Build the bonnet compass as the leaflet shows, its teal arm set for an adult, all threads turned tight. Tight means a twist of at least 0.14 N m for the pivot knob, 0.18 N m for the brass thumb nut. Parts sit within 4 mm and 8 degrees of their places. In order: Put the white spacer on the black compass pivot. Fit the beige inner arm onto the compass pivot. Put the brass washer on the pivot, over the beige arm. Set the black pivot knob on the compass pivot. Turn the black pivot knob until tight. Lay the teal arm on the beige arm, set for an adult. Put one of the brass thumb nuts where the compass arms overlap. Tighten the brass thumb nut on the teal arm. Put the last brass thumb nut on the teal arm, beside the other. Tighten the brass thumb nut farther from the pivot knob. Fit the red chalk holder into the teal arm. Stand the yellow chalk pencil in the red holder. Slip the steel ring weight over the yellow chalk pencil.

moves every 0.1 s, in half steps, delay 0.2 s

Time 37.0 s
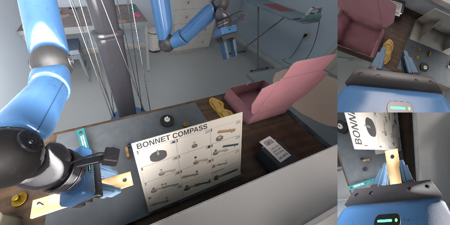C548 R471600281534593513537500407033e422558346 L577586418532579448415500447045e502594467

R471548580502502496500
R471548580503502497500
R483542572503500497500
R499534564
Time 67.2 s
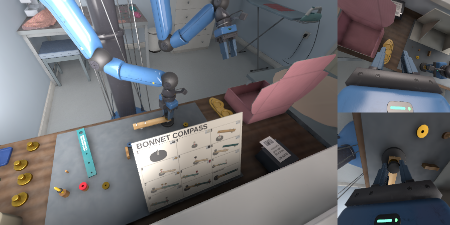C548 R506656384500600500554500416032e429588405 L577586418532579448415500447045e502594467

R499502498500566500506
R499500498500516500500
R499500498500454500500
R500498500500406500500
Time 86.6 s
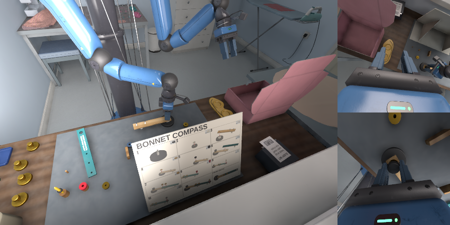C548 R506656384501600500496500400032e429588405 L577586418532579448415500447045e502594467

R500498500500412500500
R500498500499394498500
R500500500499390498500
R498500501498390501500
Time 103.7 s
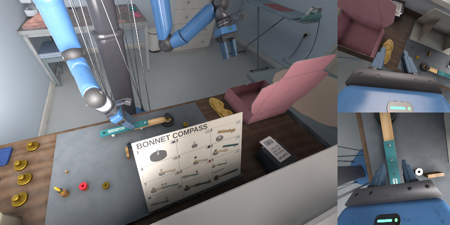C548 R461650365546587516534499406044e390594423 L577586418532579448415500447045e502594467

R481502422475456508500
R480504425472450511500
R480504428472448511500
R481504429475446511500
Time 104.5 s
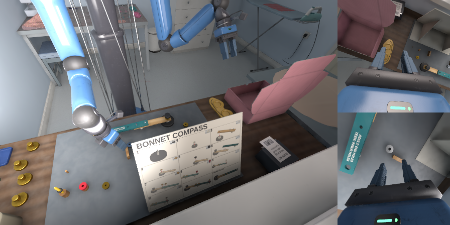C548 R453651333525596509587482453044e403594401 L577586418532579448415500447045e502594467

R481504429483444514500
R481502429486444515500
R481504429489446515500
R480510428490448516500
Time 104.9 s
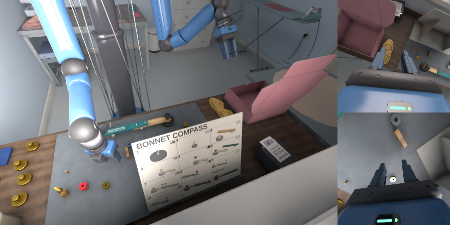C548 R449652317512599505599488496044e408590388 L577586418532579448415500447045e502594467

R483518431492458512500
R485528442495474507500
R490530461498488504500
R496524483
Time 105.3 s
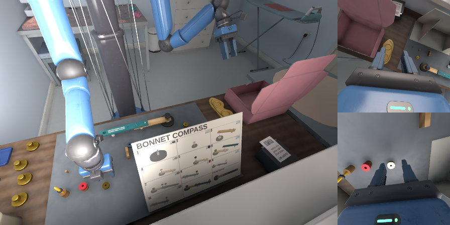C548 R445655301501600501595499531044e413584375 L577586418532579448415500447045e502594467

R499514496
R500506500
hold
hold
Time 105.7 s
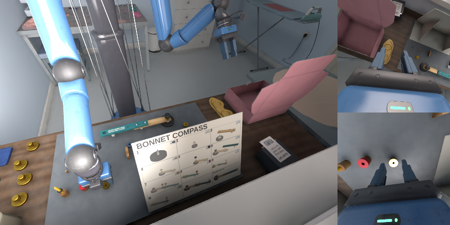C548 R444660298500600501594500534044e415580369 L577586418532579448415500447045e502594467

R500500500
hold
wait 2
R500514500
R499528498497498500500
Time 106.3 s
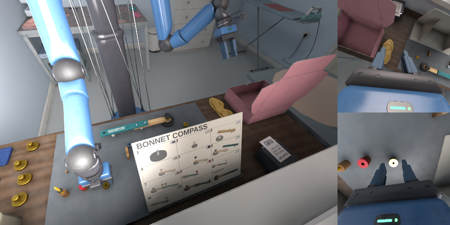C548 R444660297500600500594500534044e415580369 L577586418532579448415500447045e502594467

R499530498
R499524498500500500500
R500512500
hold
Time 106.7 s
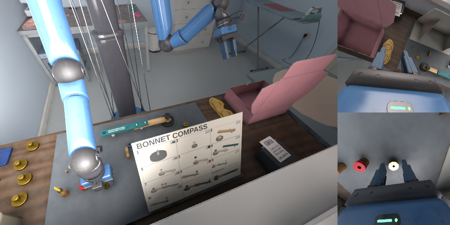C548 R444666297500600499594500534044e415579367 L577586418532579448415500447045e502594467

R498500501
R498500501500500500476
hold
hold
hold
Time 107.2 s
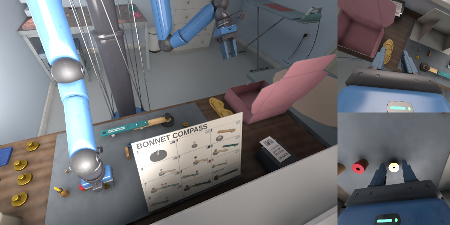C548 R444667297500600500594500534044e415579366 L577586418532579448415500447045e502594467

hold
hold
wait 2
R501488502500500500490
R502476506
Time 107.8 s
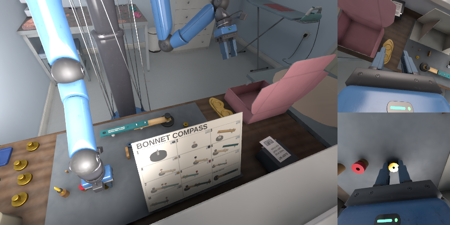C548 R444667297500600500594500534026e415579366 L577586418532579448415500447045e502594467

R510472523500494500500
R518472545500486500500
R524476561500468500500
R524482569500452500500
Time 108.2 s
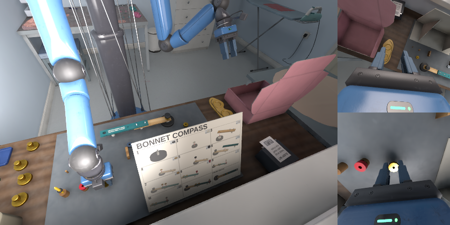C548 R445663299500600500593500536026e415581370 L577586418532579448415500447045e502594467

R525488566500440500500
R522490560500434500500
R523492557501434502500
R521492556501434502500
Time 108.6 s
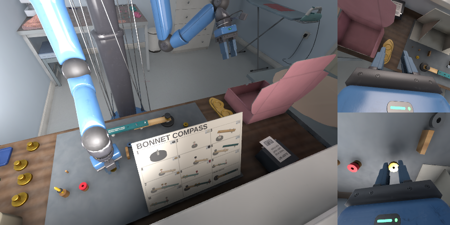C548 R450658314500600499576501565026e412588384 L577586418532579448415500447045e502594467

R520492557502432499500
R521492558502432499500
R523490557500434500500
R521490556500434500500
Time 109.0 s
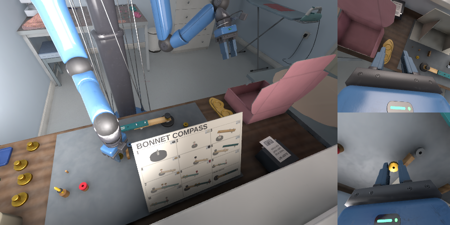C548 R455656328500600499528501596026e410592395 L577586418532579448415500447045e502594467

R520492557500432500500
R521492556500432500500
R521492556500434500500
R523492557501434502500
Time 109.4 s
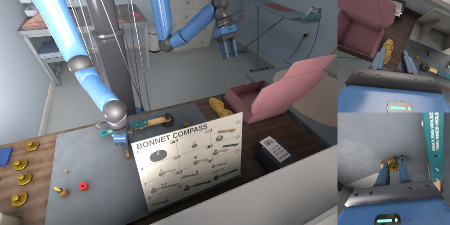C548 R459655339500600499483501599026e408593401 L577586418532579448415500447045e502594467

R523492557501434502500
R521492556502434499500
R521490556502432499500
R521490558500434500500
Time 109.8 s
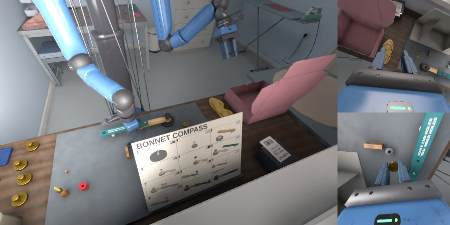C548 R465653353500600499432501573026e405594407 L577586418532579448415500447045e502594467

R524492561500438500500
R525492566502446499500
R523496564502462499500
R521500558500478500500
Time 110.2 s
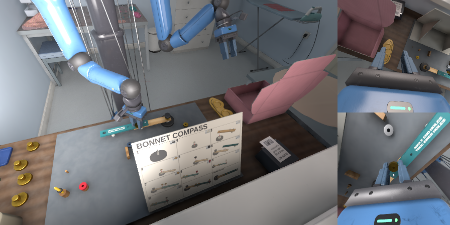C548 R469651365500600499407501537026e403595410 L577586418532579448415500447045e502594467

R515506542501490502500
R508508522
R504506507
R501502502
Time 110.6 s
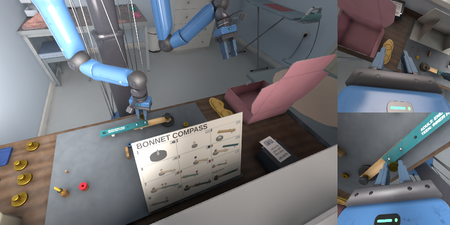C548 R474651378500600500401500517026e402595412 L577586418532579448415500447045e502594467

hold
hold
hold
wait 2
R505500488
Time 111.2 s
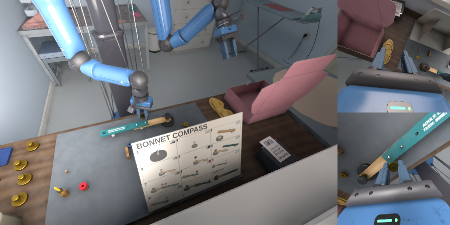C548 R474652378500600500402500518026e402595412 L577586418532579448415500447045e502594467

R509500477500500497500
R509502477
R507506484
R503504492
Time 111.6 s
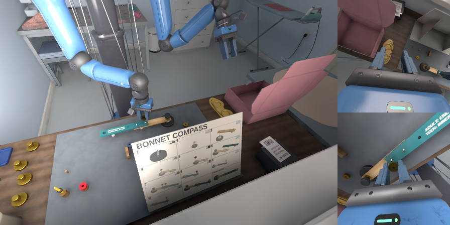C548 R476652375501600500402501518026e403595411 L577586418532579448415500447045e502594467

hold
hold
R500500500
R500502500
R500506500
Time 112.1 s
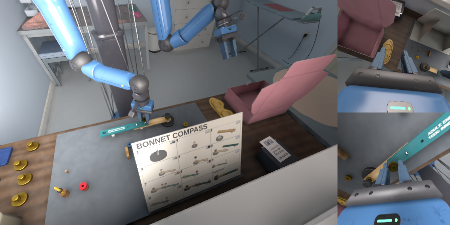C548 R476653373501600500402501518026e405594410 L577586418532579448415500447045e502594467

R500506500
R500506500
R500508500
R500508500
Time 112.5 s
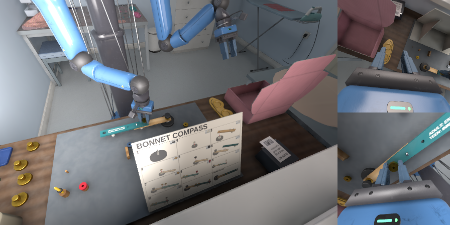C548 R476654373501600500402501518026e405594410 L577586418532579448415500447045e502594467

R498506501
R498506501
hold
hold
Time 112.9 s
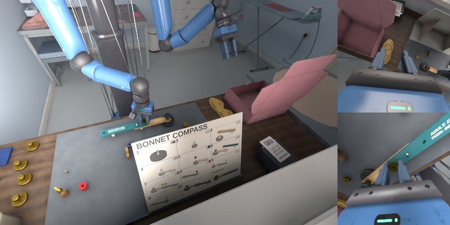C548 R476656373501600500402501518026e405594410 L577586418532579448415500447045e502594467

R500502500501548502504
R498502501501596502500
R498502501501612502500
R498502501501616502500
R498502501500616500500
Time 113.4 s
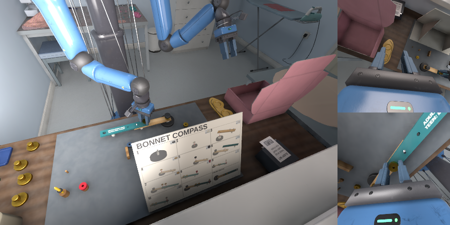C548 R476656373501600500414501550026e405594410 L577586418532579448415500447045e502594467

R498502501500616500500
R498502501501614502500
R498502501503614500500
R498502501502614499500
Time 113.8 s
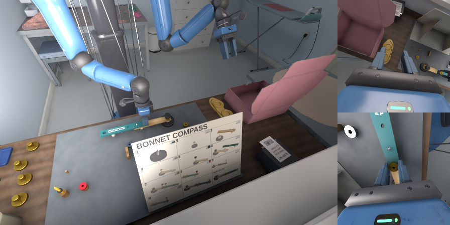C548 R476656373501600499494501600026e405594410 L577586418532579448415500447045e502594467

R500502503502614499500
R500502503502614499500
R500502500503616500500
R500502500503616500500
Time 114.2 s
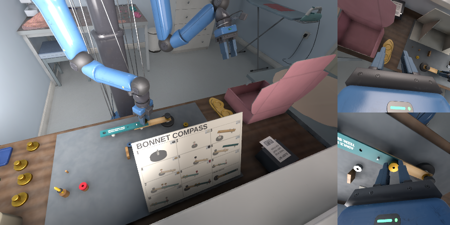C548 R476656373501600499572500569026e405594410 L577586418532579448415500447045e502594467

R500502500500614500500
R500502500500614500500
R500502500500614500500
R500502500500614500500
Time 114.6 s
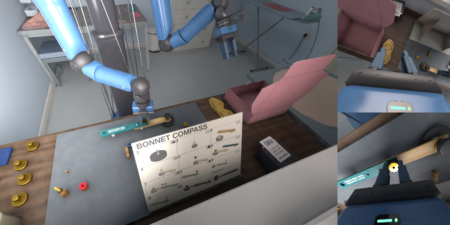C548 R476656373500600500600500500026e405594410 L577586418532579448415500447045e502594467

R500502500502614499500
R500502500502614499500
R500502500500616500500
R500502500500616500500
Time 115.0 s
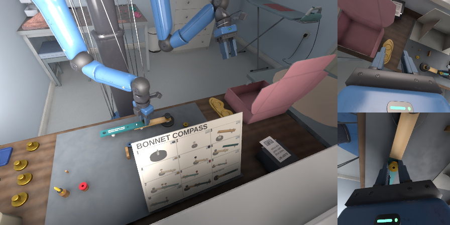C548 R476656373500600500565500424026e405594410 L577586418532579448415500447045e502594467

R500502500500606500510
R500502500500566500506
hold
R500500500
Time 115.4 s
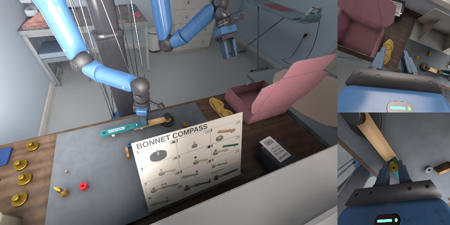C548 R476656373500600500486500401026e405594410 L577586418532579448415500447045e502594467

hold
hold
R498500501500492500500
R498498501500452500500
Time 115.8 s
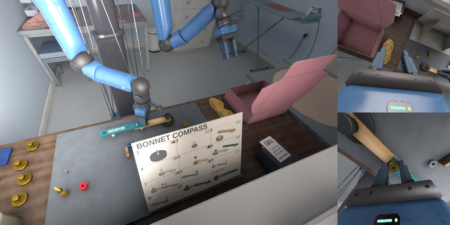C548 R476656373500600500476500403032e405594410 L577586418532579448415500447045e502594467

R500498500500406500500
R500500500500386500500
R500500500500384500500
R500500500500384500500
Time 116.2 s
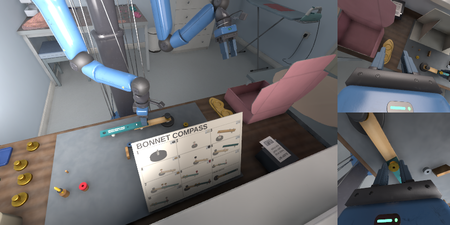C548 R476656373500600500513500401032e405594410 L577586418532579448415500447045e502594467

R500498500500382500500
R500498500500382500500
R500500500500384500500
R500500500500384500500
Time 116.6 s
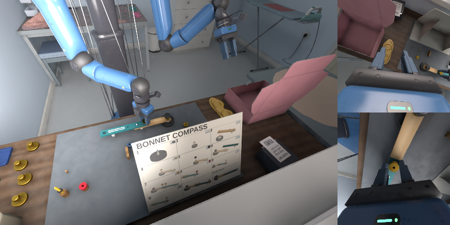C548 R476656373500600500585500448032e405594410 L577586418532579448415500447045e502594467

R500500500500382500500
R500500500500382500500
R500500500500384500500
R500498500499384498500
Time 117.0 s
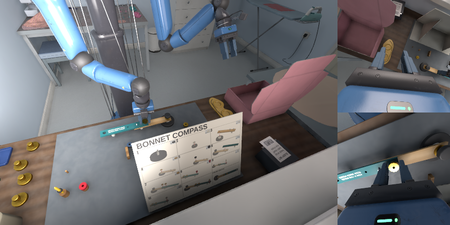C548 R476656373500600500594500534032e405594410 L577586418532579448415500447045e502594467

R500498500499382498500
R498500501498382501500
R498500501498384501500
R500500500500382500500
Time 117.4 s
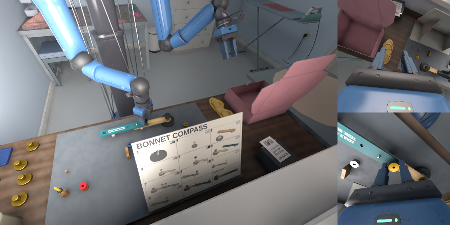C548 R476656373501600500533500595032e405594410 L577586418532579448415500447045e502594467

R500500500500382500500
R500500500500384500500
R500500500500384500500
R500498500500382500500
